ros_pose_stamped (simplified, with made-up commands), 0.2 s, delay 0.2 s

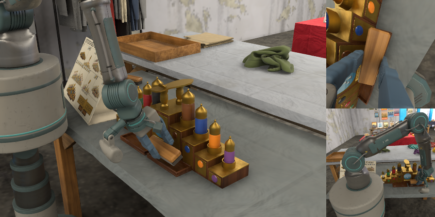R 355 -443 775, 45 10 -89, -87 -17 -46, 43. Base. Camera -52 -1373 1340, 39 84 -38, 90 -43 -3
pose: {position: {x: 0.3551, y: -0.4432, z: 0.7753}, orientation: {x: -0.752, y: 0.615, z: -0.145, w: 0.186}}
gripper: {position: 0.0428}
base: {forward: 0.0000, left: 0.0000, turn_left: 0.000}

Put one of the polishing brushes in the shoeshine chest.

pose: {position: {x: 0.3644, y: -0.4409, z: 0.7584}, orientation: {x: -0.751, y: 0.614, z: -0.149, w: 0.191}}
gripper: {position: 0.0331}
